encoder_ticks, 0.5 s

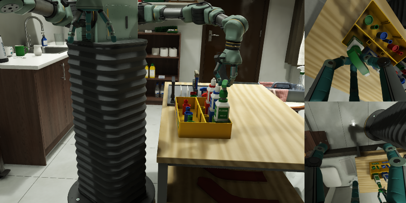R joints 113 70 -82 125 -120 141 95, 338 -346 438, 0 0 -100, 0 100 0, 142, tips 0 -82 147, 71 41 147, -71 41 147. L joints 93 13 -109 50 -101 96 -156, 633 133 235, -6 -2 -100, -95 -32 7, 16, tips 0 22 147, 8 -11 143, -9 -10 143. Torso joints 486. Base. Camera 1130 -933 525, -62 72 -31, 75 66 1
3331,2850,1117,3468,679,3648,3124,142,0,-82,147,71,41,147,-71,41,147,3111,2200,807,2621,895,3142,269,16,0,22,147,8,-11,143,-9,-10,143,486,0,0,2048

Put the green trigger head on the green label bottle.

3331,2850,1117,3468,679,3648,3124,142,0,-82,147,71,41,147,-71,41,147,3112,2199,806,2624,894,3142,263,23,0,24,146,13,-13,143,-13,-13,143,485,0,0,2048
